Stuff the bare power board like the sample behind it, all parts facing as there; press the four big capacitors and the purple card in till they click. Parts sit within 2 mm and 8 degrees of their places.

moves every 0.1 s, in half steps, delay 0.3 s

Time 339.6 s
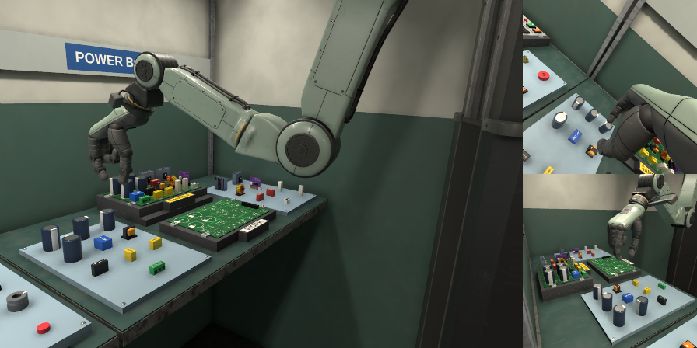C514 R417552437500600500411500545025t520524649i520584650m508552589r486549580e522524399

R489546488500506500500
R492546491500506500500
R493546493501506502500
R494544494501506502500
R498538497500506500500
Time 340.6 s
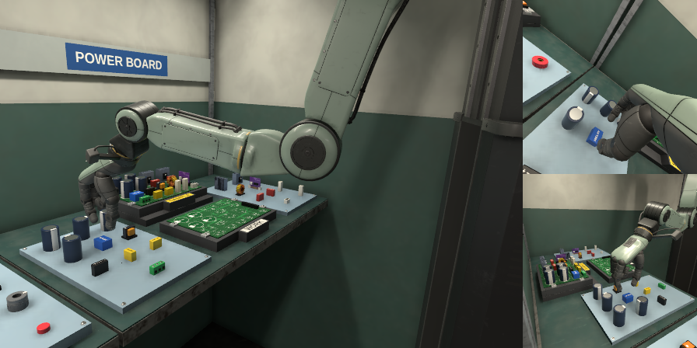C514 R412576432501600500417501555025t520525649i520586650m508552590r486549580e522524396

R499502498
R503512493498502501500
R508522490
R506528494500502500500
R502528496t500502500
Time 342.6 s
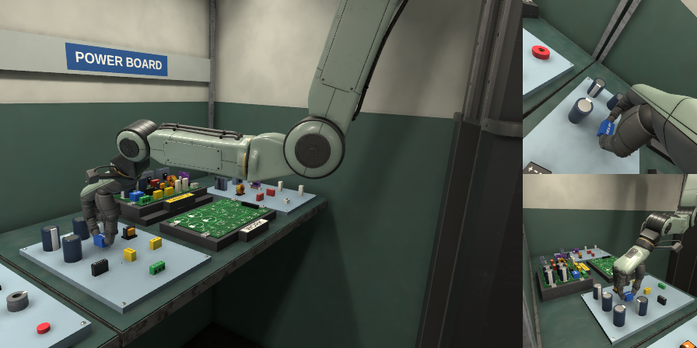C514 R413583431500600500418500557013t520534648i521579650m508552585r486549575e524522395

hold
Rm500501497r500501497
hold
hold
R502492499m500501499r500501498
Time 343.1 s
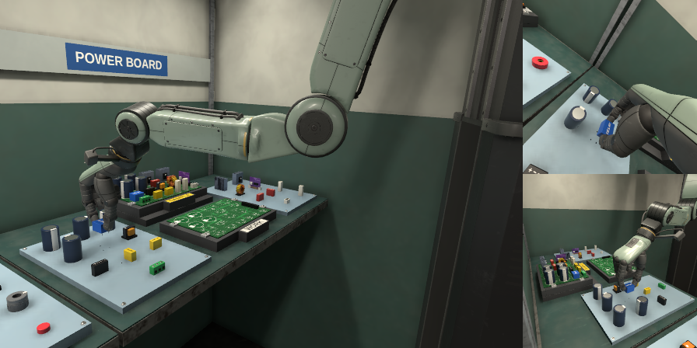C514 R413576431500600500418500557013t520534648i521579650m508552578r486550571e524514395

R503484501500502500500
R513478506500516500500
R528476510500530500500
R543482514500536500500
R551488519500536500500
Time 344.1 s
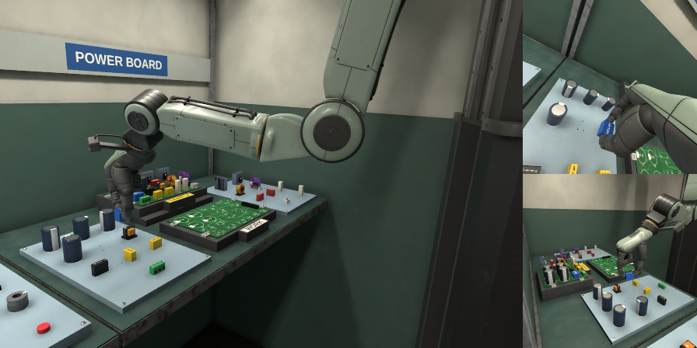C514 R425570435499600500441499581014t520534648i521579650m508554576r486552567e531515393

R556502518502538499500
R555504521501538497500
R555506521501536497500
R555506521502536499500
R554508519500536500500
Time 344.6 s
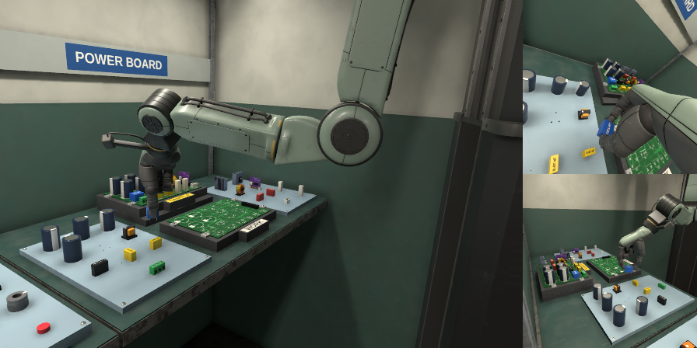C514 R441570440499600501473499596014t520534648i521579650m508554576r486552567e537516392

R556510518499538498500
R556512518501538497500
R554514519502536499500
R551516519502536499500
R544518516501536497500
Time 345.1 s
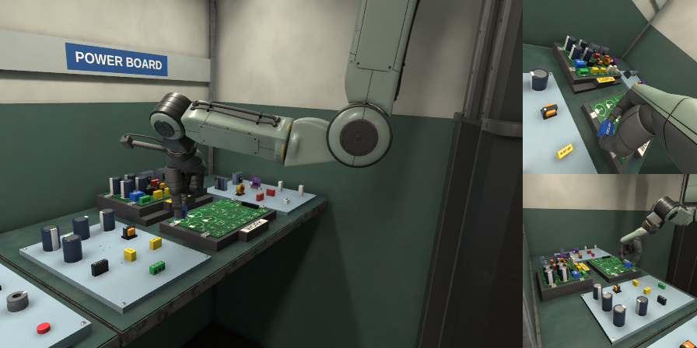C514 R456572446500600500509500600014t520534648i521579650m508554576r486552567e541517391

R534518511501536497500
R520518508500536500500
R509516503500534500500t503518495
R504510502501520497500
R501502502501506497500
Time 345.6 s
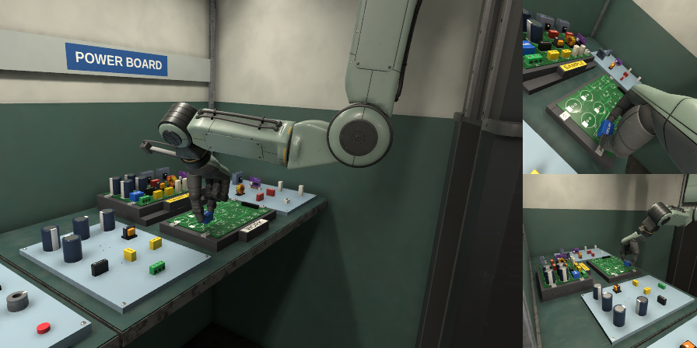C514 R469577451501600501543499590014t520534648i521579650m508554576r486552567e541517392

hold
hold
hold
R500502500498500501500
R500504500
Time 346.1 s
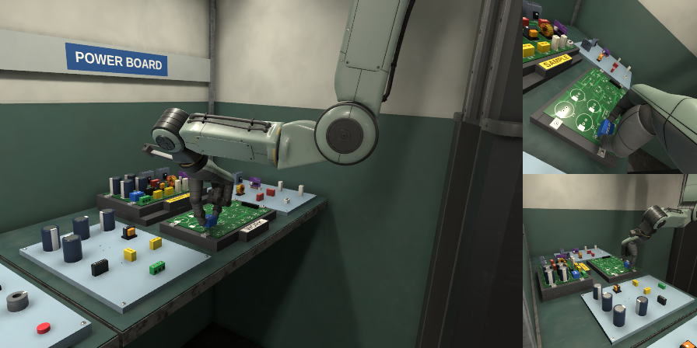C514 R471579451501600501557498582014t520534648i521579650m508554576r486552567e537516393

R502506499
R502508499
R500508500
R500508500
R500498500
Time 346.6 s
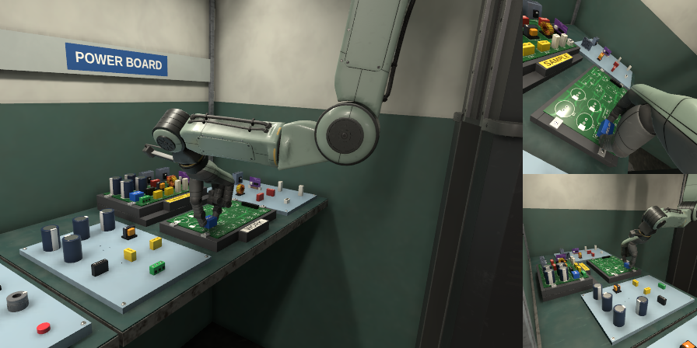C514 R471580451501600500557499582014t520534648i521579650m508554576r486552567e537516393

hold
hold
hold
R500500500
hold
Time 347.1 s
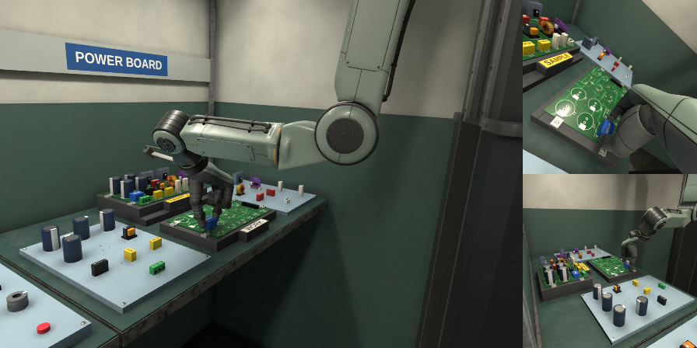C514 R471580451501600500557499582013t521534648i521579650m508554576r486552567e537516393

hold
R500498500
R500496500501500502500
hold
R500500500
R500504500
R500506500
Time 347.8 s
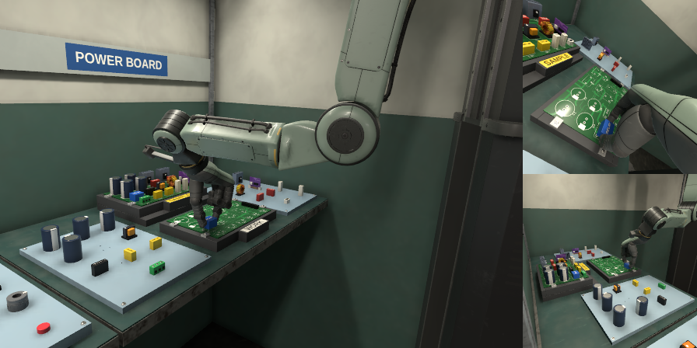C514 R471580451501600501557499582013t521534648i521579650m508554576r486552567e537516393

R500506500
R500508500
R500508500
R500506500
hold
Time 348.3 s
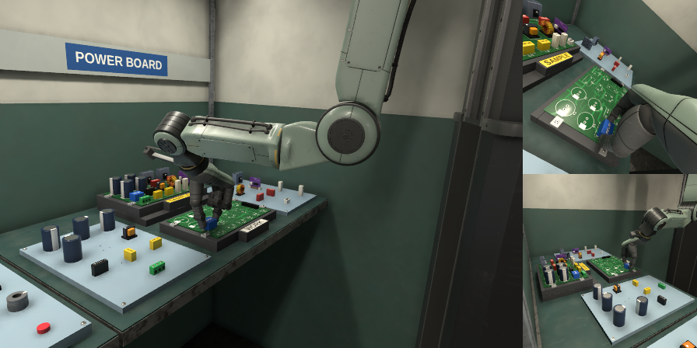C514 R471581451500600501557499582013t521534648i521579650m508554576r486552567e537516393

R500500500
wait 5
Rt501516496i502484496
Rt501507498i501493498
Rt500499500i501500500
Ri500501500
hold
Rt500499500i499501500
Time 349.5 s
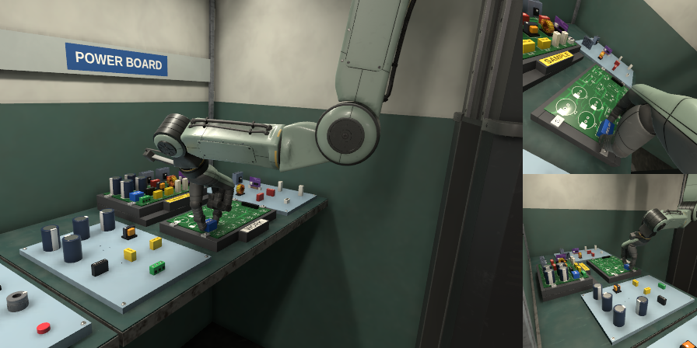C514 R471582451500600501557499582014t520533648i521580650m508554576r486552567e537516393

Rt500498500i500502500
Rt500497500i500503500
Ri500502500
Rt500498500m500499506r500498505
Rm500498509r500499506
R500482500t499499500i499500500m500498509r500499506
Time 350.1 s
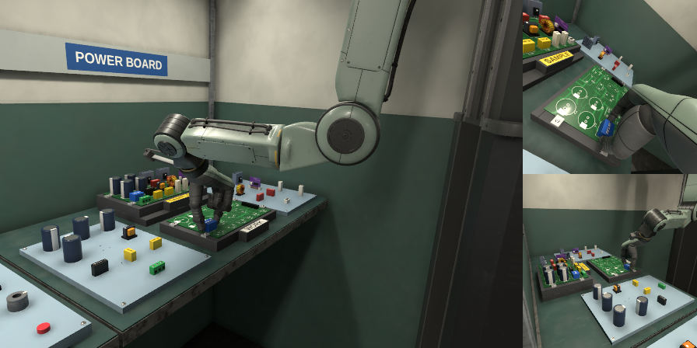C514 R471582451500600501557499582020t520530648i520584650m508554576r486552567e537516393

R499458498500498500500m500500507r500499507
R491454489500488500500i499501500m500500503
R477464477500472500500i500499500m500501504r500499505
R464478464500464500500t500503500i500496500
R453488455500462500500t500504500
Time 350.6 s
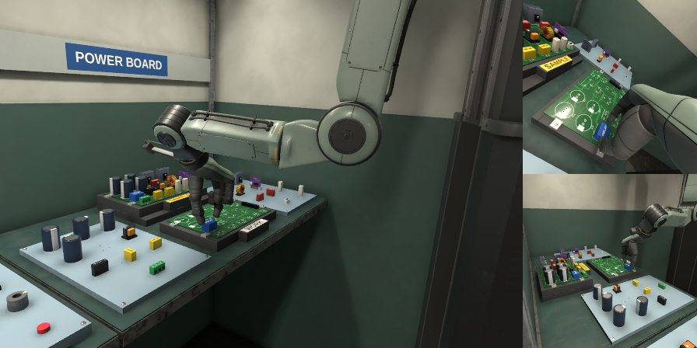C514 R470576451500600501555499583020t520528648i520584650m508552587r486549576e537516393

R449494450498462501500t500504500i501495500
R449496450498462501500t500503500i501495500
R451498449498462501500t500503500
R451500449498462501500t500501500i500499500
R449502450498462501500t500506499i500494499m500500498r500500498
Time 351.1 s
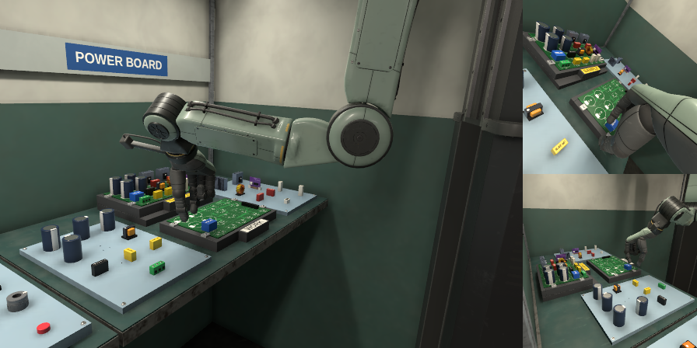C514 R459571439500600501524499597015t520532648i520580650m508553590r486549580e540516391

R449504450498462501500t500501500i500499500m499500500r501500500
R451504451498462501500t500502499i500497499
R451506451498462501500t500499501i500503501m500500501r500500501
R449506450498462501500
R449508450498464501500
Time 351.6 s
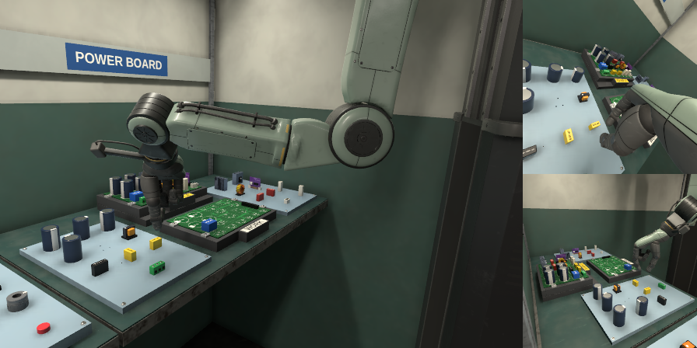C514 R445572425500600501487499599008t520536648i521575650m508553589r487549579e539516390

R451510451498464501500
R451514451498462501500
R457516457498462501500
R464516464498462501500
R473516475498462501500
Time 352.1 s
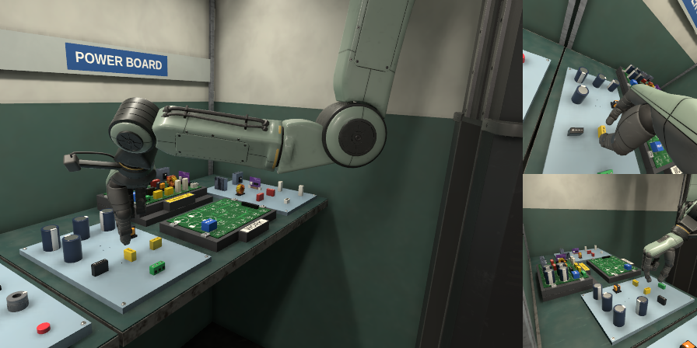C514 R431574411500600500453500588010t520536649i521577651m508553590r487549580e536516389

R486516486498462501500
R494512494498474501500
hold
hold
R500516500
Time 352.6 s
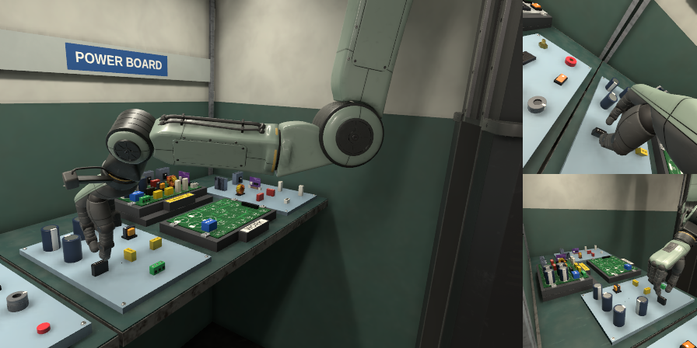C514 R424579403501600500425501566010t520536649i521577651m508553590r487549580e534516389

R500530500t500503500i500497500
R498532501t500506500i500494500
R498524501t500506500i501493500
R500514500t500505500i501493500
Rt500505500i501493500
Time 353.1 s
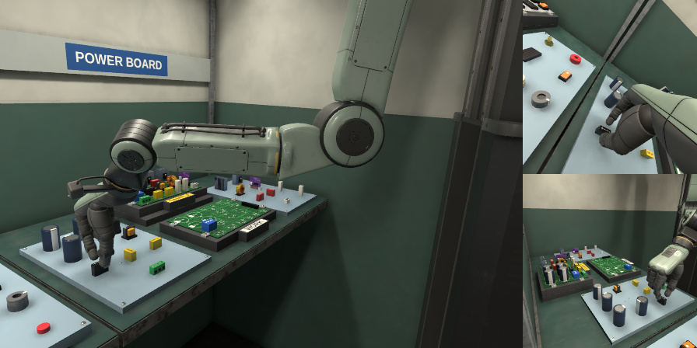C514 R423583403500600499424501564008t520537649i521575651m508553590r487549580e535516389

Rt500503499i500495499
Rt501511496i502489495m500500497r500500497
Rt502518493i503483492m500499496r500500496
Rt502520493i503482492
R500494500i503481493m500500496r500500497
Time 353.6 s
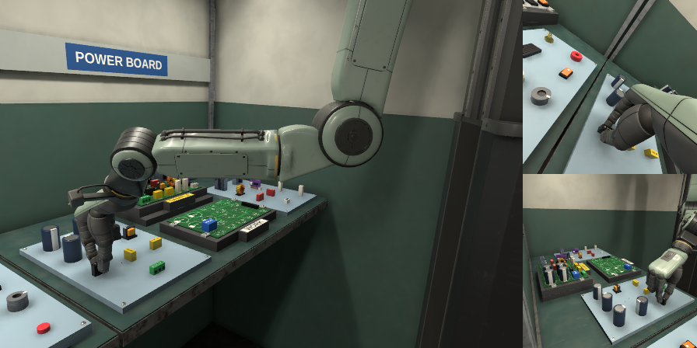C514 R423586403500600499424500565000t520541649i521569651m508553590r487549580e534516389

R500476500t502518494m500500496r500500497
R503458505m500500496r500500497
R519452521m500500496r500501497
R538458542m500500496r500501497
R553468558
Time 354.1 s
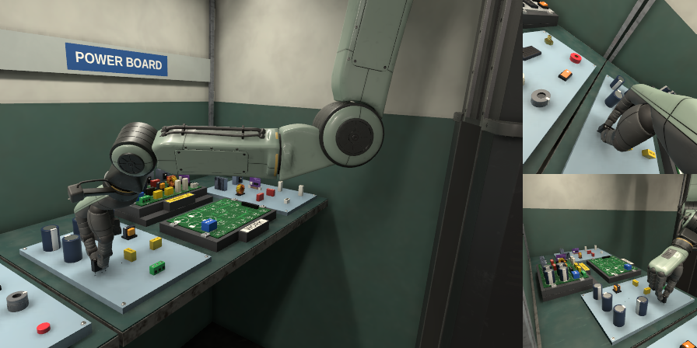C514 R423582403500600499424500565000t519543648i522568650m508552583r487549574e535516389

R563474569503500501500m500500497r500501497
R566478574
R566482574m500501498r500501498
R567486575
R567488575
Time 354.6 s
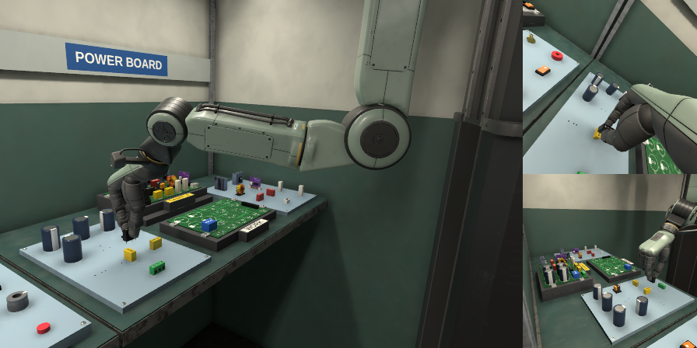C514 R436572418500600500424500564000t519543648i522568650m508553578r487550569e546517390

R567490575
R567494575
R567498575
R567500575503500501500
R567506575
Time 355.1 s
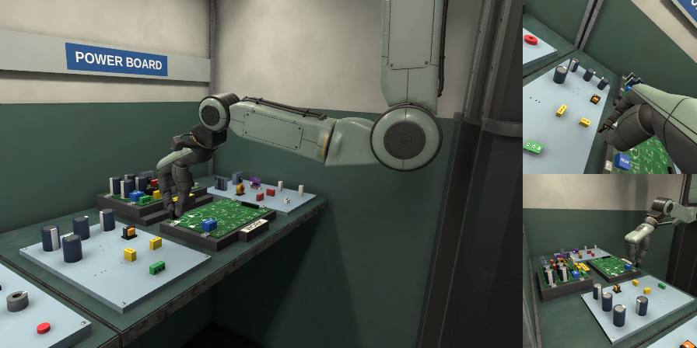C514 R455569439499600500423500564000t519543648i522568650m508554576r487551568e557516384

R565514572
R552528556
R537538540
R519538521
R504532507
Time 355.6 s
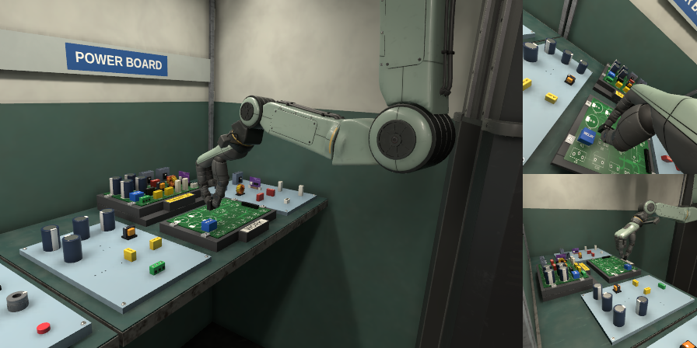C514 R473570459498600501423498564000t519543648i522568650m508554576r487551568e557515378

R500518500
hold
hold
hold
R499500498
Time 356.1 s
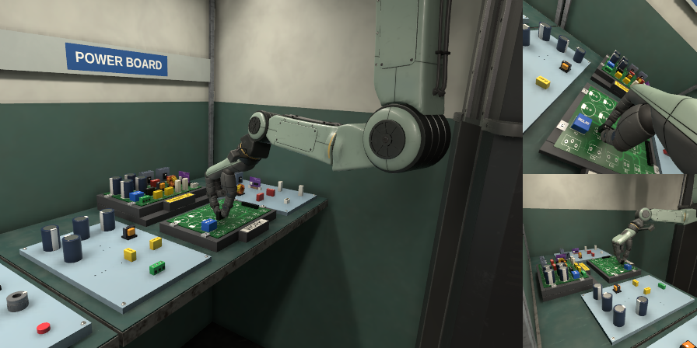C514 R477578463499600501423499564000t519543648i522568650m508554576r487551568e555516378

R499504498501500502500
R499506498502500503500
R500508500
R500508500
R500508500t503518494i503482493m500501499r500501499
R500508500
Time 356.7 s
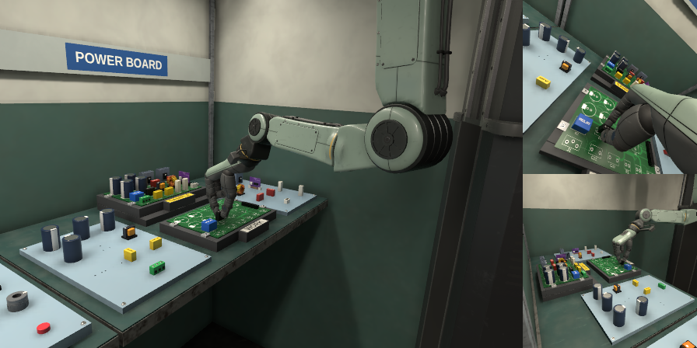C514 R476579463498600502423497564000t519543648i522568650m508554576r487551568e555515377

R500508500
hold
R500502500
hold
hold
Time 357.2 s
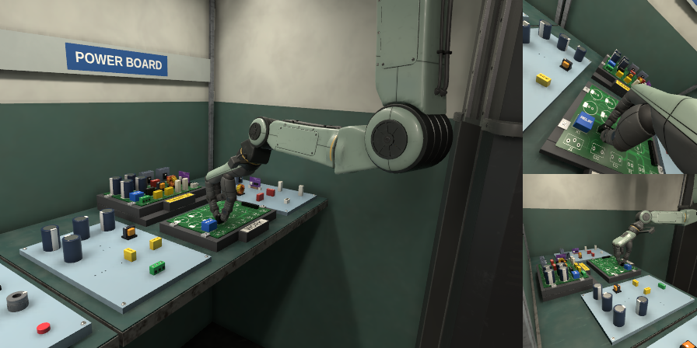C514 R477581463498600502423497564000t520543648i522568650m508555576r487552567e555516377

Rt502509497i502491497
Rt500501500i500499500
Rt500499500i500501500
hold
Rt500499500i500500499
Rt500499500i500501500
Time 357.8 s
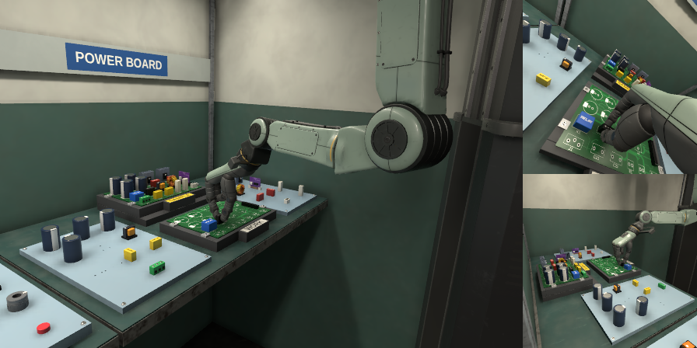C514 R477581463498600502423497564000t520543648i522569650m508555576r487552567e555516377

Rt500496500i499504500
Ri499505500
Ri499503500m500500502r500499502
Rm500500505r500497507
R500486500m500498508r500497508
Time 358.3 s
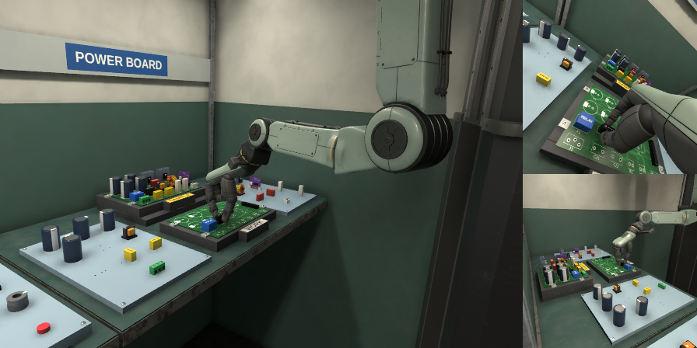C514 R477582463498600502423497564005t519539649i521572650m508555576r487552567e555516377

R500462500m500496507r500498508
R497454492500490500500m500499507r500500505
R491464479500476500500m500501506r500500504
R484478470499468498500t500497500i500503500
R479488458499464498500t500494500i499507500
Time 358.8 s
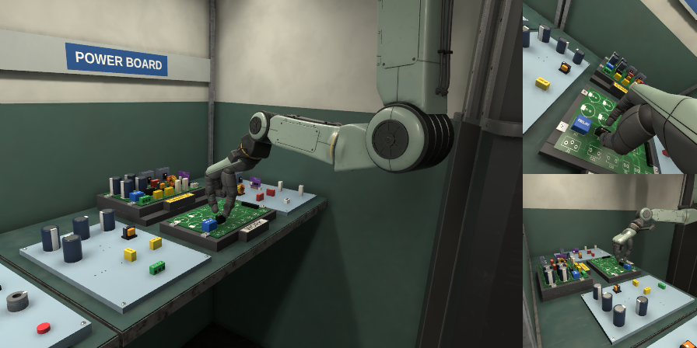C514 R476576463497600502423497564007t519537649i521575650m508551584r487548577e555515377

R476492453500464500500t500491500i499510500
R478496452498464501500t500492500
R479498451497464499500
R477500451497466499500
R477502451497466499500
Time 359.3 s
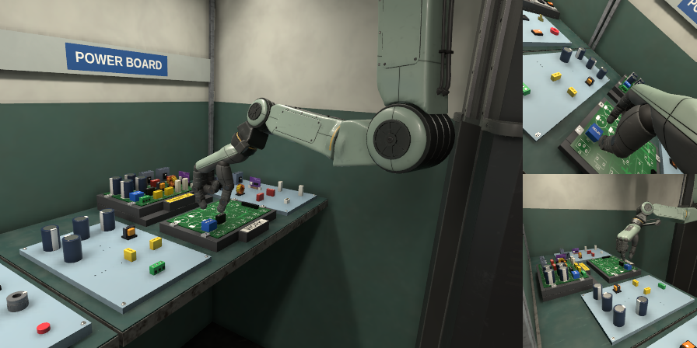C514 R471572452498600502407497536019t519530649i520583650m508553589r487548580e556515377

R477502451499464498500
R477502451500464500500
R478504452498464501500
R478506452497464499500
R475506452497466499500
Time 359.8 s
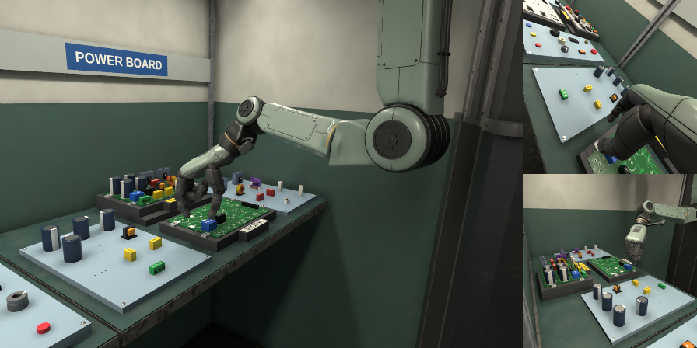C514 R465572438499600501400499503023t519527649i520585650m508553589r487548580e555516379

R475506452498466501500
R478506452500464500500
R478510452499464498500
R478510452497466499500
R478512452498466501500
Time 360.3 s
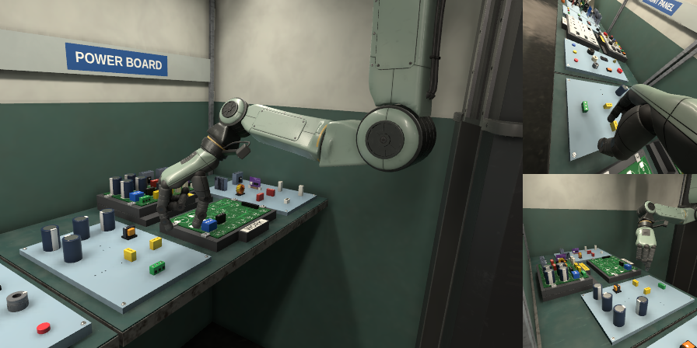C514 R459573425499600500405499469023t519527649i520585650m508553589r487548580e553516383

R477514455500464500500
R479516458500464500500
R483516463498466501500
R488516475497466499500
R493516486499466498500
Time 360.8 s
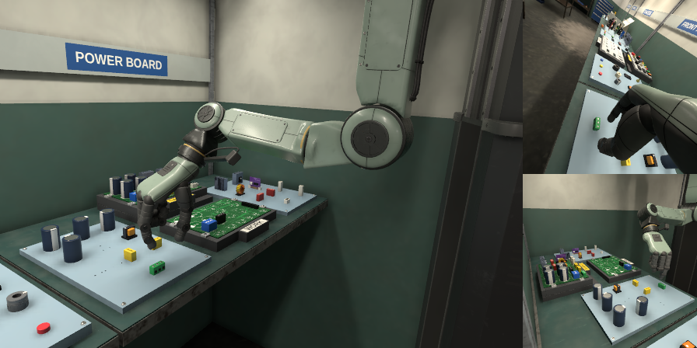C514 R453577411500600500421500438023t519527649i520585650m508553589r487548580e547517389

R498512494500474500500
R499504498500488500500
R500500500
hold
hold
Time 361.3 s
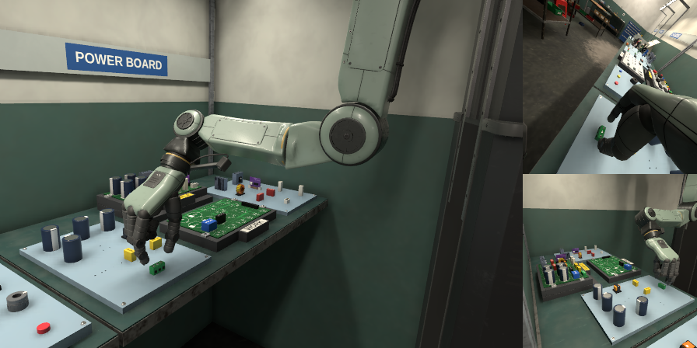C514 R450581406500600500442500419023t519527649i520585650m508553589r487548580e539516393

R502514499500502500500
R502528499t500503500i500497500
R502530499500502500500t500506500i500494500
R501524502i500494500
R501514502t500505500i501493500
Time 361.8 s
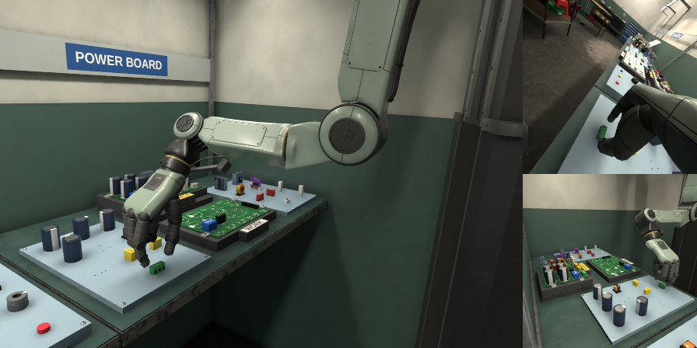C514 R451583406501600500442500419023t519527649i520585650m508553589r487548580e539516393

Rt500504500i501493500
Rt501500500i500497499
Rt501507498i501491497m500499499r500500499
R500500500t501514496i502484495m500500496r500500496
Rt501519495i503480494
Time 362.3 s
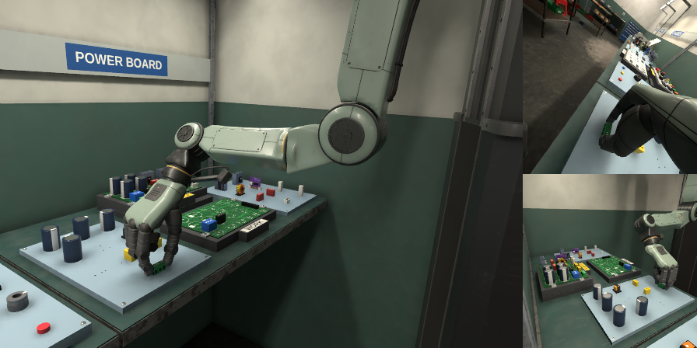C514 R451587406500600500441500419014t519533649i520579651m508553589r487548580e539516393

R500496500i503481494m500500496r500500496
R500476500t502519495i503481494m500500496r500500497
R502456503m500500496r500500497
R514454522m500500496r500501497
R529462543
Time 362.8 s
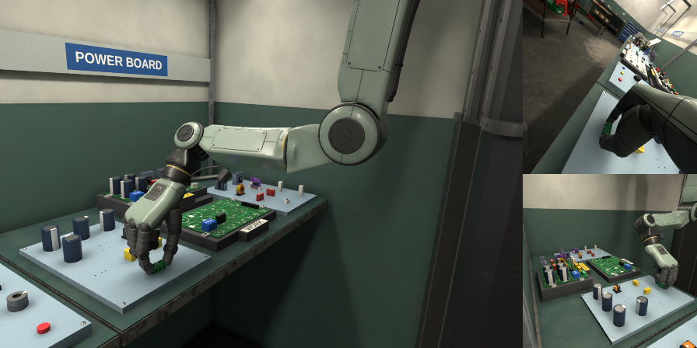C514 R451586406500600500441500419012t519534648i521577650m508553584r487549575e539516393

R542472563m500500496r500501497
R550482575
R553492580m500501497r500501497
R555496581
R555502581
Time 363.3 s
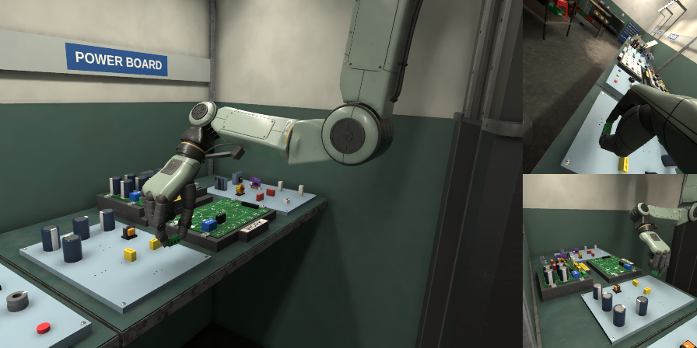C514 R458576417500600500441500419012t519534648i521577650m509553578r487550570e541516393

R553506580r500501499
R547512570
R538516557502498499500
R527520540
R516520523
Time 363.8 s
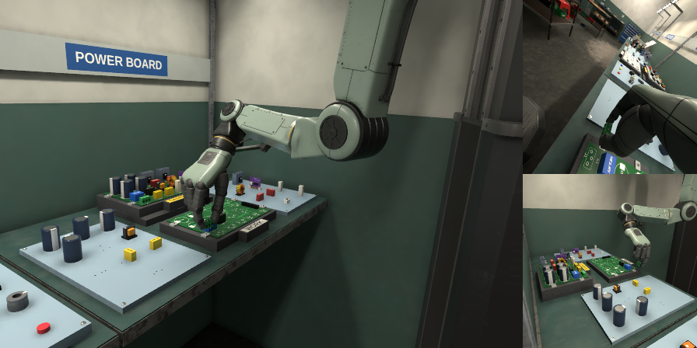C514 R473576439499600499441499419013t519534648i521577650m509554576r487551568e539516398

R505512511
hold
hold
hold
hold
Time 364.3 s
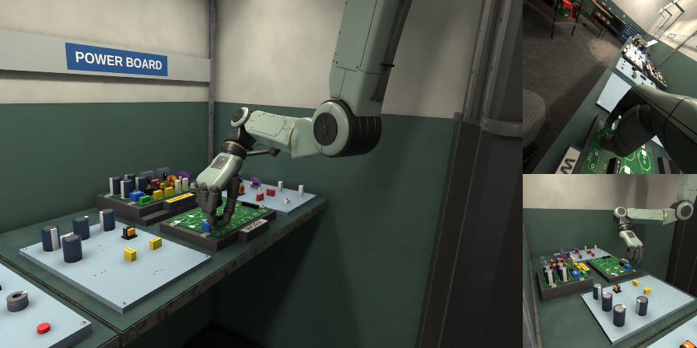C514 R478580447500600500442500419013t519534648i521577650m509554576r487551567e538516403

R500504500499500498500
R500506500
R500506500
R499508498
R499508498
R500508500
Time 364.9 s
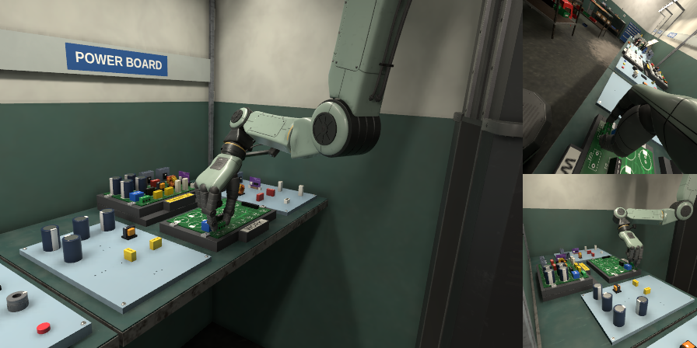C514 R478580447501600500442500419013t519534648i521577650m509554576r487551567e537515403

R502512499
R500500500
hold
hold
hold
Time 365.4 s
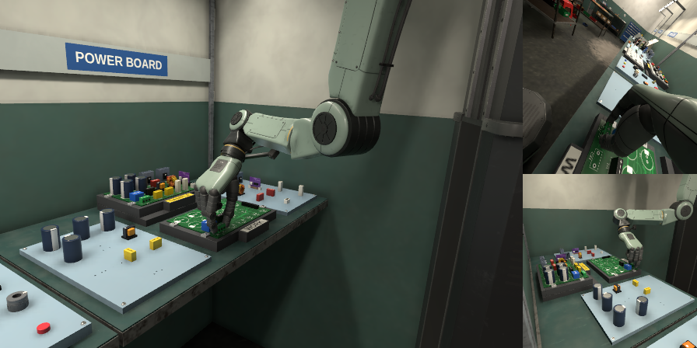C514 R478582446501600500442500419012t519534648i521577650m509554576r487551567e537515403

hold
hold
R500498500
hold
R502498499
